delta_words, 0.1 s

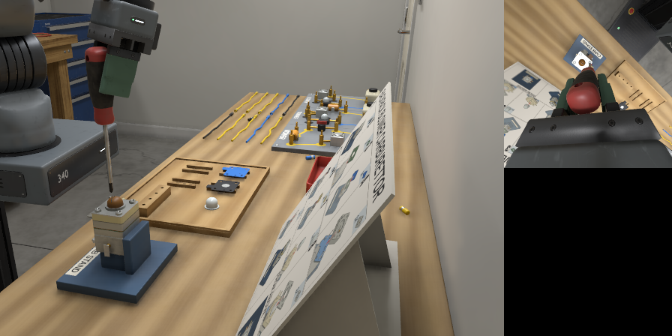R -187 130 642, -24 96 -16, -57 -1 82, 33. Base. Camera 1221, 0 36 93, 100 -1 0

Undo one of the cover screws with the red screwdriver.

R right 2 down 2 near 3 cw 21 close 33 B500500500
